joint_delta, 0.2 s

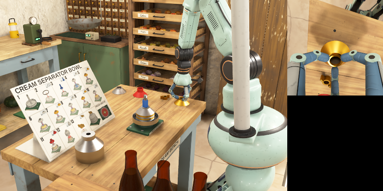R joints 32 27 130 14 17 -119, 294 -197 841, 0 0 -100, 26 97 0, 31, tips 0 -23 131, 20 11 131, -21 12 132. Torso joints 276. Base. Camera -255 1167 1480, 46 -80 -39, -87 -50 0

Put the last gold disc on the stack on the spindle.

R500492502493506507483t500501500i498499500m504499499 B500500500
